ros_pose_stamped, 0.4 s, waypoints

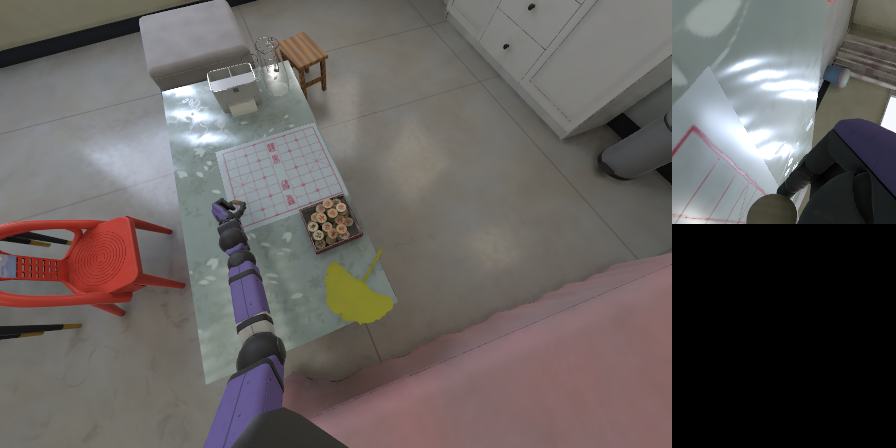R 403 537 56, 85 25 -47, -36 92 -15, 17, tips 16 20 122, 15 71 123, 7 33 77, -8 30 70, -17 31 62. Base. Camera 249 26 815, 32 17 -93, 47 -88 0
pose: {position: {x: 0.4029, y: 0.5367, z: 0.0557}, orientation: {x: -0.196, y: 0.834, z: 0.032, w: 0.515}}
gripper: {position: 0.0169}
thumb: {thumb_x: 0.0160, thumb_y: 0.0201, thumb_z: 0.1223}
index: {index_x: 0.0147, index_y: 0.0706, index_z: 0.1231}
middle: {middle_x: 0.0069, middle_y: 0.0334, middle_z: 0.0772}
ring: {ring_x: -0.0081, ring_y: 0.0296, ring_z: 0.0700}
little: {little_x: -0.0170, little_y: 0.0308, little_z: 0.0621}
base: {forward: 0.0000, left: 0.0000, turn_left: 0.000}

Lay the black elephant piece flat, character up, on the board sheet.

pose: {position: {x: 0.4070, y: 0.5559, z: 0.0441}, orientation: {x: -0.208, y: 0.807, z: 0.017, w: 0.552}}
gripper: {position: 0.0021}
thumb: {thumb_x: 0.0160, thumb_y: 0.0250, thumb_z: 0.1213}
index: {index_x: 0.0150, index_y: 0.0676, index_z: 0.1221}
middle: {middle_x: 0.0069, middle_y: 0.0334, middle_z: 0.0792}
ring: {ring_x: -0.0090, ring_y: 0.0296, ring_z: 0.0701}
little: {little_x: -0.0170, little_y: 0.0308, little_z: 0.0641}
base: {forward: 0.0001, left: -0.0001, turn_left: 0.000}
